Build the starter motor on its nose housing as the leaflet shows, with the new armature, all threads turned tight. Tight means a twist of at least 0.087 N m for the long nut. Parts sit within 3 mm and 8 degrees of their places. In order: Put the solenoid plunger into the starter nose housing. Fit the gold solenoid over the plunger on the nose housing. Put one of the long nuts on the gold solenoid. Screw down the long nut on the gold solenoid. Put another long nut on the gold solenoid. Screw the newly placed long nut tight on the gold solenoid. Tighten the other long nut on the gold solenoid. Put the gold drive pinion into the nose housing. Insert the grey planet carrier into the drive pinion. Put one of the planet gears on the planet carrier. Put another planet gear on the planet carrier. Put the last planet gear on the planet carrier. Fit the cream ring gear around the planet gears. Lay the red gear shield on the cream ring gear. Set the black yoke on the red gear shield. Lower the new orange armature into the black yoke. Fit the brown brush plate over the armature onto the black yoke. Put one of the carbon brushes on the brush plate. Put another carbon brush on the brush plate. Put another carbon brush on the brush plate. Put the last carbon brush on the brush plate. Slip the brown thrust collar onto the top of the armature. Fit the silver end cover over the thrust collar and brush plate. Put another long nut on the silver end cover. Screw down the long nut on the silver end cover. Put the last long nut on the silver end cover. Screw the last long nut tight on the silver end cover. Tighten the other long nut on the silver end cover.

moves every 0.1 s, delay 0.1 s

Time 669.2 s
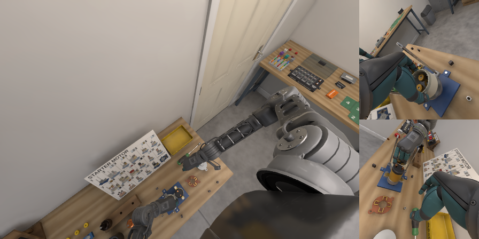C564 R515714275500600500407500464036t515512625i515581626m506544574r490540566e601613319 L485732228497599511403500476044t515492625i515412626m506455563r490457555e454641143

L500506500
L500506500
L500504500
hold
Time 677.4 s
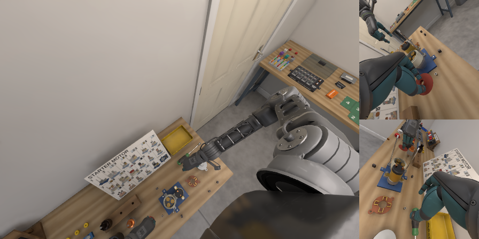C564 R515714275500600500407499464036t515512625i515581626m506544574r490540566e601613319 L463726207493599508422500437008t515470625i515438625m507455563r490458556e447624119

L533472530
L532472531
L533472531
L532481530
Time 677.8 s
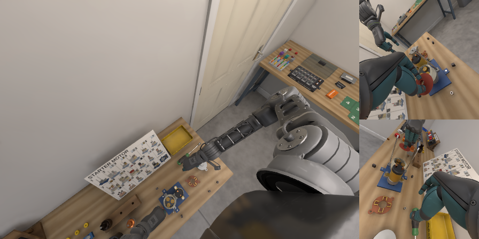C564 R515714275500600500407500464036t515512625i515581626m506544574r490540566e601613319 L477715220493599508422500437008t515470625i515438625m507455563r490458556e452629122

L530497528
L522515521
L511528511
L502532502e504509513
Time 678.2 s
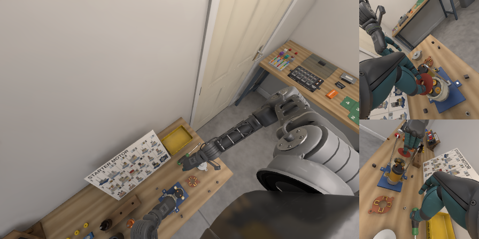C564 R515714275500600500407500464036t515512625i515581626m506544574r490540566e601613319 L486719228493599508422500437008t515470625i515438625m507455563r490458556e460637130

L500528500e501506510
L500518500500500500500
L501508500
hold
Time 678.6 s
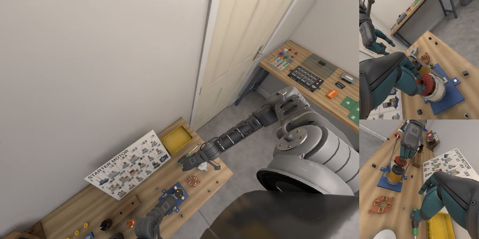C564 R515714275500600500407500464036t515512625i515581626m506544574r490540566e601613319 L486727228493599508422500437008t515470625i515438625m507455563r490458556e460639133

hold
hold
L499501499499500501500
L499502499
L500504500
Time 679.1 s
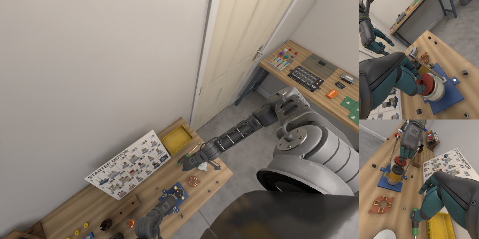C564 R515714275500600500407499464036t515512625i515581626m506544574r490540566e601613319 L486727228492599507422499437008t515470625i515438625m507455563r490458556e460639133

L500505500
L500506500
L500506500
L500505501
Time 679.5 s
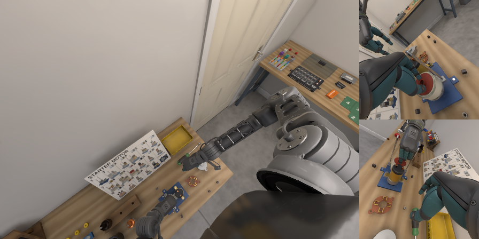C564 R515714275500600500407500464036t515512625i515581626m506544574r490540566e601613319 L486730228492599507422498437008t515470625i515438625m507455563r490458556e461639134

L500503500
hold
L500500500
hold
L500500500
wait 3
Lt500491498i501508498
Lt500498500i500501500
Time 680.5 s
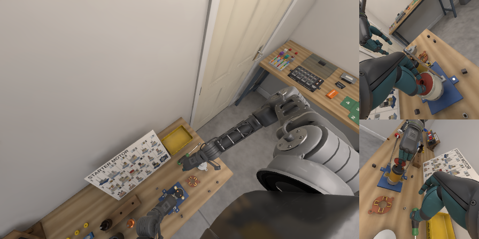C564 R515714275500600500407499464036t515512625i515581626m506544574r490540566e601613319 L486730228492599507422498437008t515470625i515438625m507455563r490458556e461640134

Lt500502500i500498500
Lt500503500i500496500
Lt500505500i500495500m500500502r500501502
Li500494500r500501505
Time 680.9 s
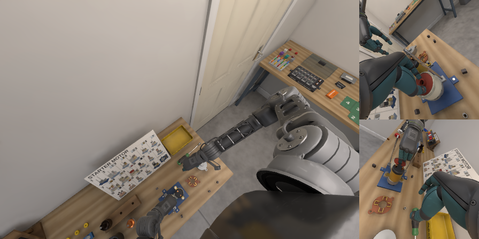C564 R515714275500600500407499464036t515512625i515581626m506544574r490540566e601613319 L486730228492599507422498437014t515474625i515435625m507455563r490458556e461640134

Lt500501500m499502507r500502506
Lt500500499i499496500m499502508r500501506
Lt500499499m500501507r500501505
Lm500499504
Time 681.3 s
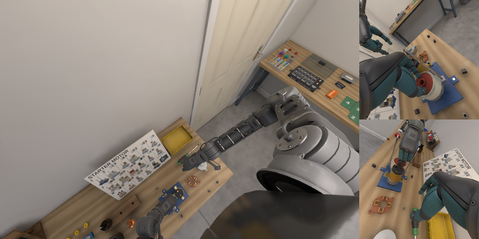C564 R515714275500600500407499464036t515512625i515581626m506544574r490540566e601613319 L486730228492599507422498437016t515475624i515429625m506457572r490460564e461640134

Lm500500502r500500502
Li500501500m500499502
hold
L500497500i500502500
L500488500
L500479499i500502500
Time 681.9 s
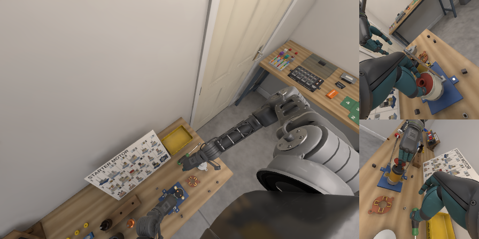C564 R515714275500600500407499464036t515512625i515581626m506544574r490540566e601613319 L486729228492599507422498437016t515475624i515430625m507456574r490460566e461639133

L500472500
L500469500
L499470500
L500476500
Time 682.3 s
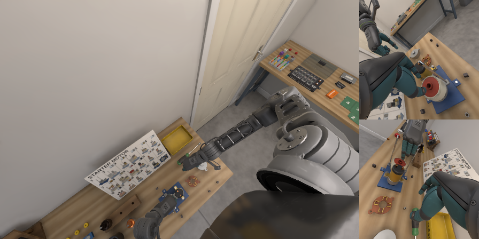C564 R515714275500600500407499464036t515512625i515581626m506544574r490540566e601613319 L486717228492599507422498437016t515475624i515431625m507456574r490460566e460637129

L500487500
hold
hold
hold
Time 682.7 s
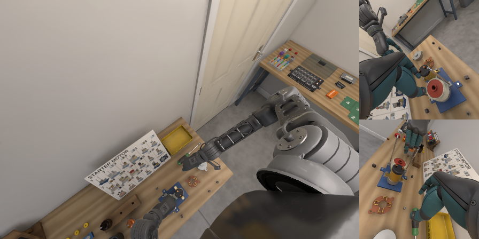C564 R515714275500600500407499464036t515512625i515581626m506544574r490540566e601613319 L486713228492599507422498437016t515475624i515431625m507456574r490460566e459636128

Lt500503501i500496501m499500502
Lt500513502i500485502m499498517
Lt500525501i503474501m498478540
Lt500531498i506473498m499455545
Lt500524497i506479497m500448529
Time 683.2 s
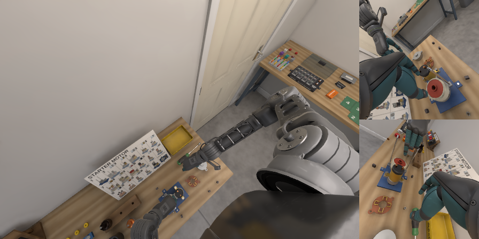C564 R515714275500600500407499464036t515512625i515581626m506544574r490540566e601613319 L486713228492599507422498437051t515493626i517410627m505445607r490460566e459636128

Li506489497m502460509
Lm502479501
hold
Lm500497500
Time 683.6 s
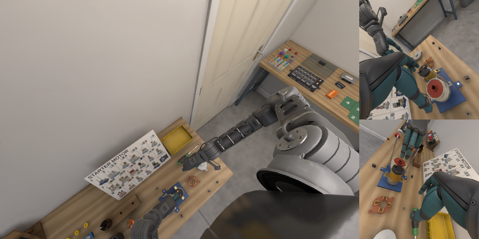C564 R515714275500600500407499464036t515512625i515581626m506544574r490540566e601613319 L486713228492599507422498437096t515512623i524395624m506395626r490460566e459636128

Lt500497501i500504502m500503500
L494496496t500496501i500507501m500505499
L486491490500498501500t500496501i500506501m500504500
R499500500 L473494481500496501500t500497501i500501500m500499500e483482483
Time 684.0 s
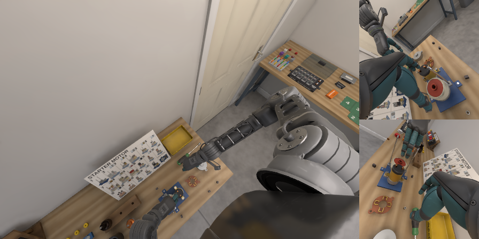C564 R515714275500600500407499464036t515512625i515581626m506544574r490540566e601613319 L483711226492599507423498437093t515508624i524401625m506399625r490460566e458634126

L464502475500495500500t500493501i500501500m500502500e478476480
L457508471501495500500t500498500m500501500e477473480
L457509470501494500500t500495501i500504501m500504500r500500499e479473482
L456509470500494500500t500502499i500499500m500502500r500500501
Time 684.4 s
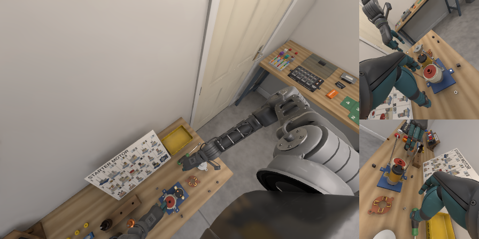C564 R515714275500600500407499464036t515512625i515581626m506544574r490540566e601613320 L467713215491599507428499431087t515503625i524403626m506400625r490460565e449624118

L455509471500494500500r500500501
L456510470500494500500
L457510470501494501500
L456509470501494501500
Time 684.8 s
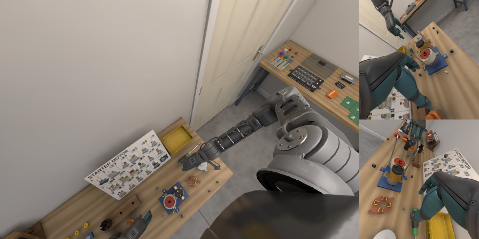C564 R514714275500600500407499464036t515512625i515581626m506544574r490540566e601613320 L448716203490599507434499425088t515505624i524401626m506401625r490460566e442614113

L456509470500495500500
L456509471500495500500
L457509471500494500500
L457510470500494500500
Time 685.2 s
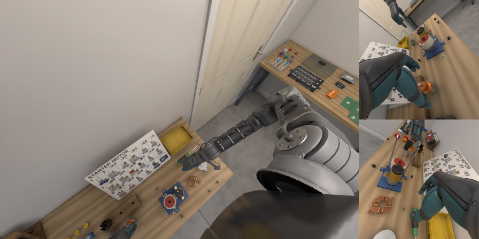C564 R514714275500600500407499464036t515512625i515581626m506544574r490540566e601613320 L430720190489599507441499420089t515505624i524401626m506401625r490460566e440609111

L456510471501494501500
L463513474501495501500
L470516479500495500500
L481519488
